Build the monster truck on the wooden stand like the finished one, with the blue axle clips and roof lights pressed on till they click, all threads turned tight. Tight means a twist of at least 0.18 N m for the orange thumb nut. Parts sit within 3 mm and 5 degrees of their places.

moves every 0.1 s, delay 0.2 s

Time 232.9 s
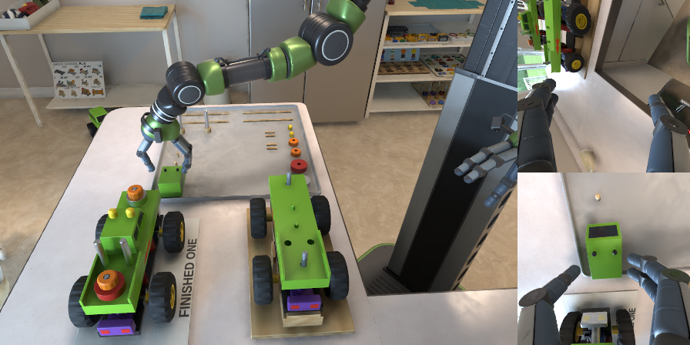C539 R441644440499600500600501507067t500457645i512541647m488541647e539574472 L607618389435572477568569524126t500575645i512426647m488426647e712577425

R504519501
R503525501
R502523500
R502515500
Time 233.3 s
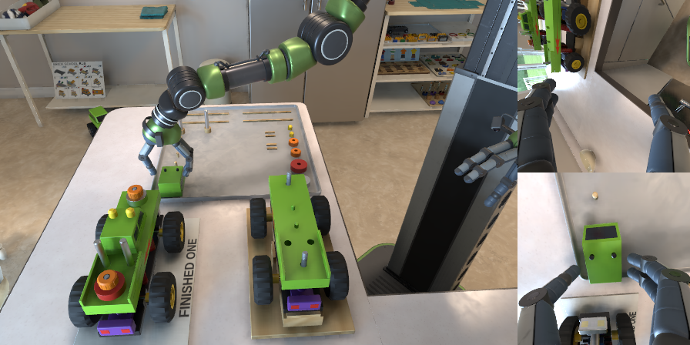C539 R442648440500600500600500506067t500457645i512541647m488541647e538574472 L607618389435572477568569524126t500575645i512426647m488426647e712577425

hold
R501500501500500500500
R501499501t500504500i500496500m500496500
Rt500505500i500495500m500495500
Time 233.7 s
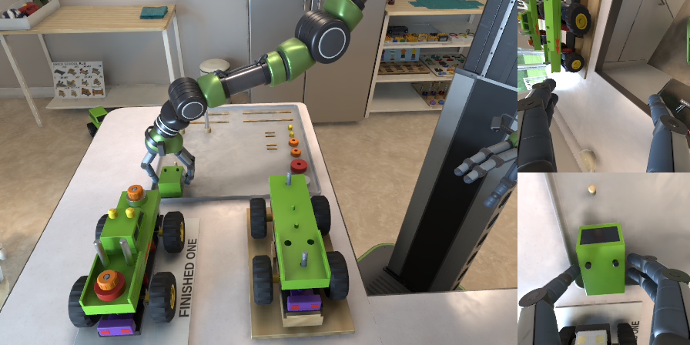C539 R442653440500600500600500506067t500457645i512541647m488541647e537573471 L607618389435572477568569524126t500575645i512426647m488426647e712577425

Rt500505500i500495500m500495500
Rt500505500i500495500m500495500
Rt500505500i500495500m500495500
Rt500505500i500495500m500495500
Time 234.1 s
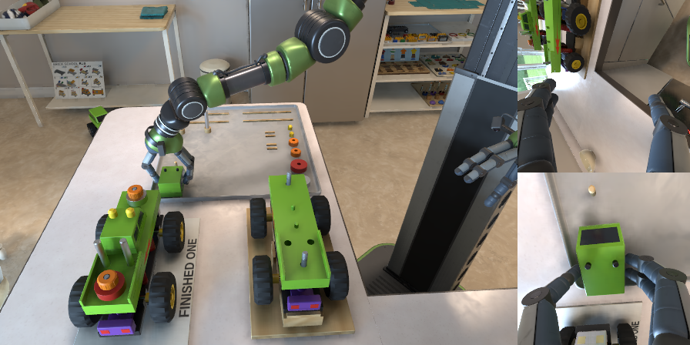C539 R442653440500600500600500506058t500462645i512537647m488537647e537572471 L607618389435572477568569524126t500575645i512426647m488426647e712577425

Rt500501500i500499500m500499500
Rt500508499i500494499m500494499
Rt500517496i500487497m500488497
Rt500523493i500482496m500483496
Rt500522494
Rt500522494i500481496m500482496
hold
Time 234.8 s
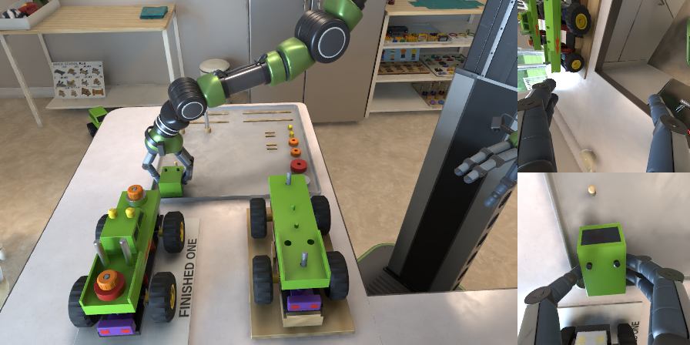C539 R442653440501600500600500506050t500467645i512534647m488534646e537573471 L607618389435572477568569524126t500575645i512426647m488426647e712577425

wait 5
R505488497
R510478493
R523471483
R536471473
R546471466
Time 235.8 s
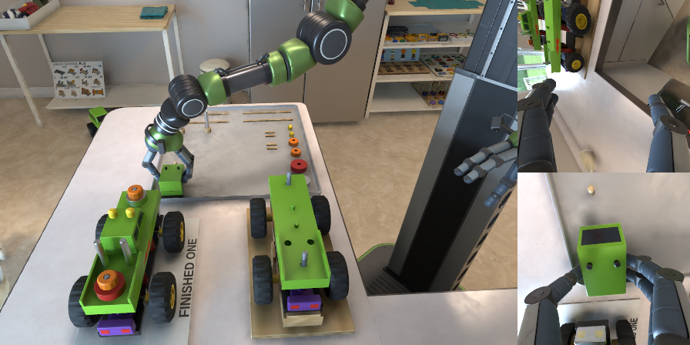C539 R443650439500600500600500506050t500467645i512534647m488534646e539574472 L606618389435572477568569524126t500575645i512426647m488426647e712577425

R548471464
R548472463
R547473463
R547473463
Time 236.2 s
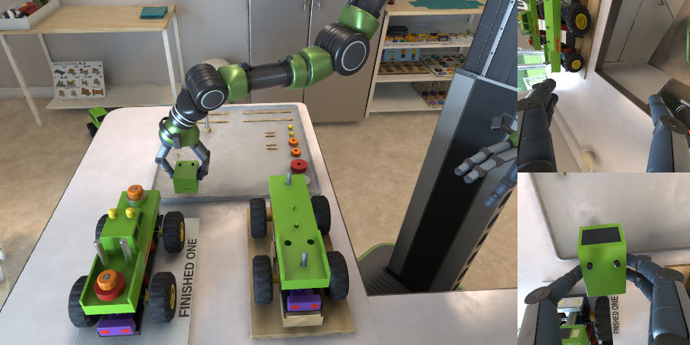C539 R457640429500600500600500506050t500467645i512534647m488534646e550581471 L607618389435572477568569524126t500575645i512426647m488426647e712577425

R546472464
R547472464499499500500
R547472464
R548473464
